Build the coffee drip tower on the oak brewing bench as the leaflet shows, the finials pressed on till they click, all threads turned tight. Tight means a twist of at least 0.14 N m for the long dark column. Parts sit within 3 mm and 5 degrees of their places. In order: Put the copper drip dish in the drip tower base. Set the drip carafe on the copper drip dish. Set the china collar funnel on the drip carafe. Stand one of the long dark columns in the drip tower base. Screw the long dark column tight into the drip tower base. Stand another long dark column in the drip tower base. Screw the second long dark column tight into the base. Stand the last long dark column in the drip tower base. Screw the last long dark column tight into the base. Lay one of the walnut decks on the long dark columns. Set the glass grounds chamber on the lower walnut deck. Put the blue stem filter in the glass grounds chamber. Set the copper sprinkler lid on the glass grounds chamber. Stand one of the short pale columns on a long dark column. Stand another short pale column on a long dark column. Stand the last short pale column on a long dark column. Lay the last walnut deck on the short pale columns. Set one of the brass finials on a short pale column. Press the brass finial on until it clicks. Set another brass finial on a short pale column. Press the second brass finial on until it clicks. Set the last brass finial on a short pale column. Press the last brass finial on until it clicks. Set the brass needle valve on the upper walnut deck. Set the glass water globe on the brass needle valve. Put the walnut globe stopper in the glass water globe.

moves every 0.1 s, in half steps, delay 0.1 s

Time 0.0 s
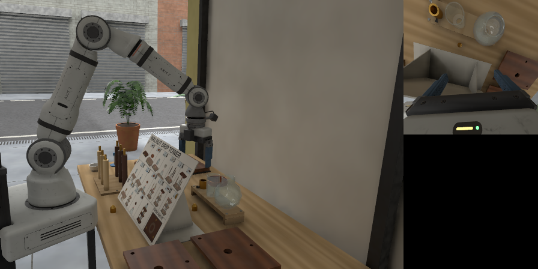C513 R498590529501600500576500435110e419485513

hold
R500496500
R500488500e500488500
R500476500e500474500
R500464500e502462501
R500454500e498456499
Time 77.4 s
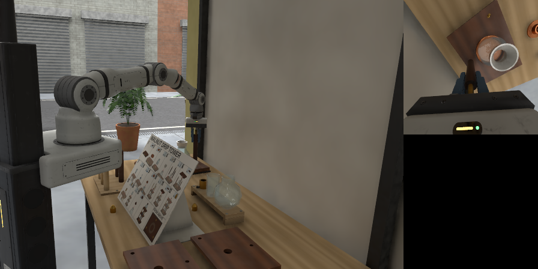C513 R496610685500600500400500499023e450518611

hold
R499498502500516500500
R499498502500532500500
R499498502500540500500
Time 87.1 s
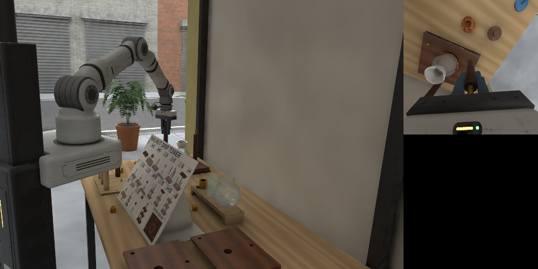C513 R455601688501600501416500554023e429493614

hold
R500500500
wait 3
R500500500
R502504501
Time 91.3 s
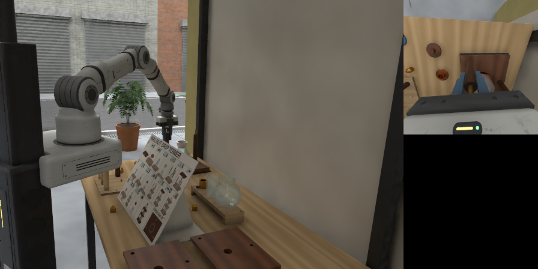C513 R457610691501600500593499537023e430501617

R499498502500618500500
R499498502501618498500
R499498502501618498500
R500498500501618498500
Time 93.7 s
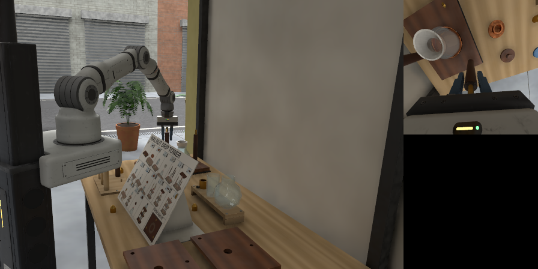C513 R457610691500600500407500463031e430501617

R500498500500382500500
R500498500500382500500
R500500500500382500500
R501500498500382500500
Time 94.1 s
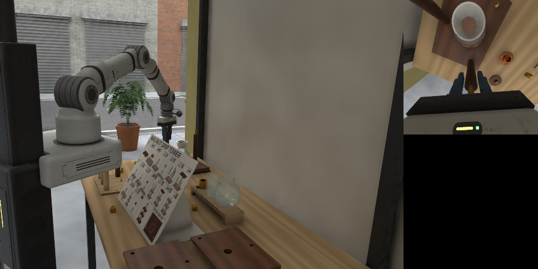C513 R457610691501600501465501406031e430501617

R500500500500382500500
R500498500500382500500
R500500500497382501500
R500500500498382499500
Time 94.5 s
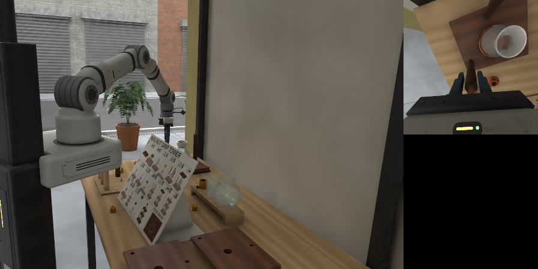C513 R457610691501600501537501407031e430501617

R500500500500382500500
R499498497500382500500
R501498498499382502500
R500500500499382502500
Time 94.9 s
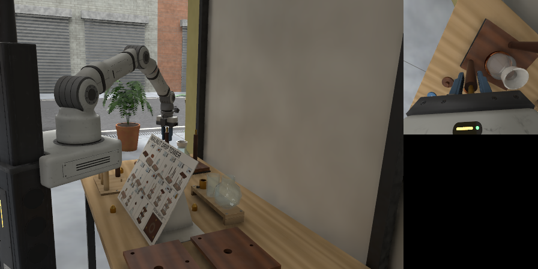C513 R457610691501600501594500465031e430501617

R500500500500382500500
R498500499500382500500
R498498499500382500500
R500500500500382500500
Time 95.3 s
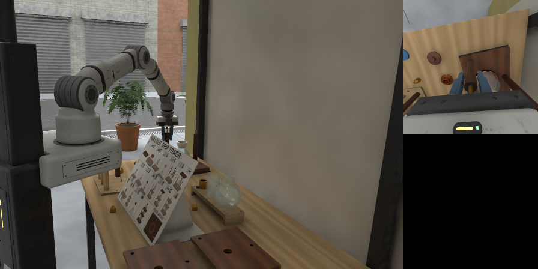C513 R457610691500600500589500546031e430501617

R500500500500382500500
R500498500500382500500
R500498500500382500500
R500500500500382500500
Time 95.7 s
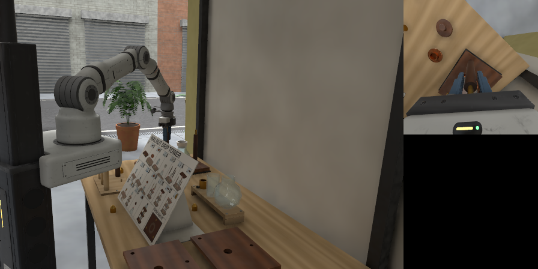C513 R457610691500600500515500599031e430501617

R500500500500382500500
R500500500500382500500
R500498500500382500500
R498498499500388500500
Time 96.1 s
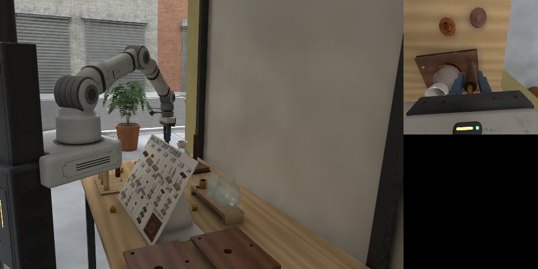C513 R457610691501600500437500577031e430502617

R498500499500428500500
R500500500500470500500
hold
hold
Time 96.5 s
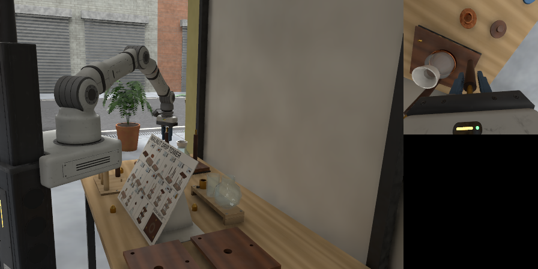C513 R457610691501600500415500552031e430501617

R499500497500502500486
hold
R500498500
hold
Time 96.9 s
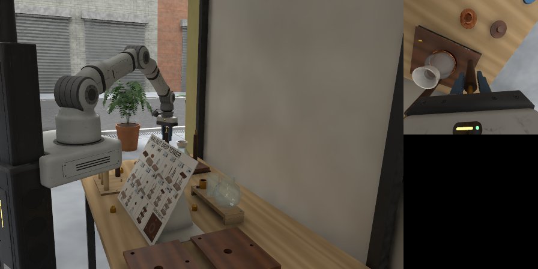C513 R457610691501600500415500553025e430501617

hold
hold
R499498502500508500500
R499498502500546500500
R499498502500590500500
